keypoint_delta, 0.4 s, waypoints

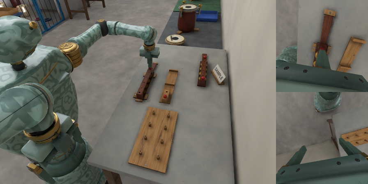R -226 441 234, 0 100 0, 38 0 93, 110. L 31 640 938, 1 100 1, 95 -1 -32, 0. Base. Camera 713, -5 68 74, 100 7 0

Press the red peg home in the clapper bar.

R502500501500499500500500500 L501490501498499500498499500 B500500500
